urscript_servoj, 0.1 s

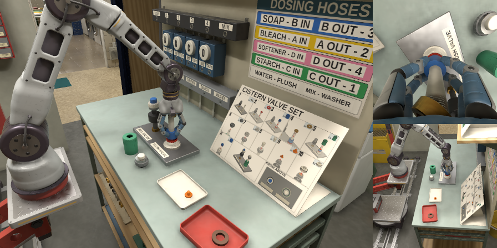R joints 6 22 113 0 45 -163, 778 -55 92, 0 0 -100, -92 40 0, 20, tips 19 -17 146, 18 19 146, -18 18 146, -18 -18 146. Torso joints 386. Camera 350 -830 621, 47 73 -49, 84 -54 0
servoj([0.1113, 0.3885, 1.9758, -0.0024, 0.7782, -2.8438])
rq_move(215)
set_thumb([0.019, -0.017, 0.146])
set_index([0.018, 0.019, 0.146])
set_middle([-0.018, 0.018, 0.146])
set_ring([-0.018, -0.018, 0.146])
set_torso([0.386])

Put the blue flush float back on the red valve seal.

servoj([0.1103, 0.3935, 1.9842, -0.0026, 0.7632, -2.8425])
rq_move(243)
set_thumb([0.019, -0.014, 0.145])
set_index([0.018, 0.015, 0.145])
set_middle([-0.018, 0.014, 0.145])
set_ring([-0.018, -0.014, 0.145])
